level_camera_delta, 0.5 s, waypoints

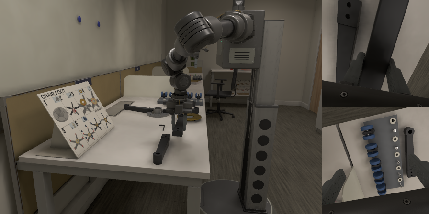R 291 120 1933, 0 100 0, -15 0 -99, 110. L 82 330 972, 0 100 0, 99 0 -15, 37. Base. Camera 429, 0 24 97, 100 0 0

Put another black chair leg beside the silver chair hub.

R502500501 L499499502500500500490 B500500386
